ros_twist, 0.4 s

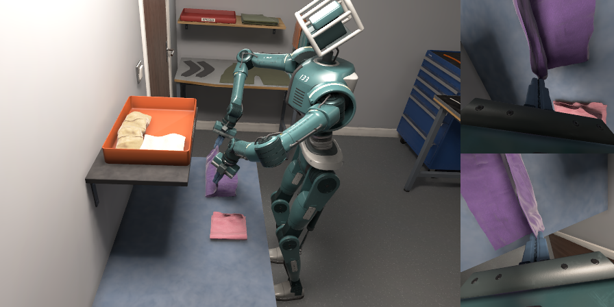R 453 -119 105, 38 12 -92, 92 -5 38, 2. L 451 154 105, 38 -10 -92, -81 45 -38, 2. Base. Camera 463 1308 1028, -5 -83 -56, -100 2 6

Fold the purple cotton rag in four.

right_twist: {linear: {x: -0.069, y: -0.013, z: -0.043}, angular: {x: 0.00, y: 0.00, z: 0.00}}
right_gripper: {position: 0.000}
left_twist: {linear: {x: -0.070, y: -0.011, z: -0.045}, angular: {x: 0.04, y: 0.00, z: -0.09}}
left_gripper: {position: 0.000}
cmd_vel: {linear: {x: 0.000, y: 0.000}, angular: {z: 0.000}}
